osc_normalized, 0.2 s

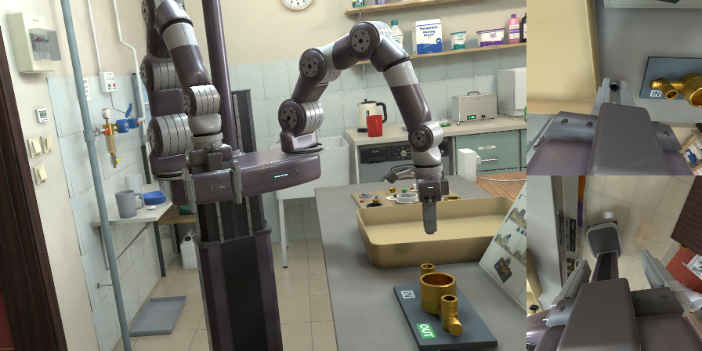R 311 -160 1133, 0 0 -100, 0 -100 0, 94. L 398 353 989, 0 1 -100, 82 -57 -1, 18. Base. Camera 1348 -427 1394, -92 34 -20, 37 92 -11

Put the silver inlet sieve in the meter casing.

[0.000, 0.000, 0.000, 0.000, 0.000, 0.000, -1.00, 0.281, -0.226, 0.012, 0.002, -0.001, -0.080, 0.81, 0.000, 0.000, 0.000]
